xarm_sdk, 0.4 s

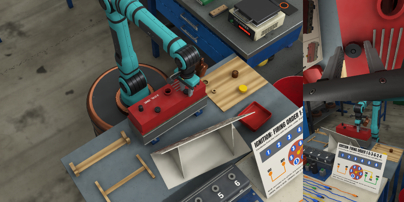R 554 -3 192, 1 0 -100, -99 -11 -1, 37. Camera 1324 -681 1553, -49 31 -81, 61 79 -7
arm.set_servo_cartesian([553.9, -2.6, 192.5, -179.6, -0.2, -83.6])
arm.set_gripper_position(289)

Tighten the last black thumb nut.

arm.set_servo_cartesian([554.0, -3.0, 192.4, -180.0, 0.0, -27.9])
